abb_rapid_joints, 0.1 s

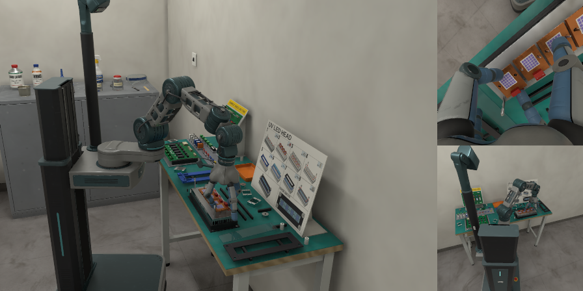R joints 7 39 34 85 6 63 -76, 513 -342 74, -7 0 -100, 90 43 -6, 38, tips 0 -29 156, 98 0 156, 0 29 156, -98 0 156. Torso joints 536. Base. Camera 448 -1642 792, 4 93 -36, 100 -3 3
MoveAbsJ [6.6,38.8,34.5,84.8,6.4,63.3,-76.4], vmax, fine, tool0;
g_MoveTo 38.5;
Set_thumb [0.0,-28.9,156.2];
Set_index [98.2,0.0,155.8];
Set_middle [0.0,28.6,156.0];
Set_ring [-97.6,0.0,156.1];
Set_torso [535.6];
Set_base [0.0,0.0,0.0];

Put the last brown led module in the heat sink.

MoveAbsJ [6.5,38.9,35.2,85.6,6.3,61.7,-76.6], vmax, fine, tool0;
g_MoveTo 23.5;
Set_thumb [0.0,-15.0,150.3];
Set_index [98.7,0.0,155.5];
Set_middle [0.0,9.6,147.5];
Set_ring [-97.5,0.0,156.1];
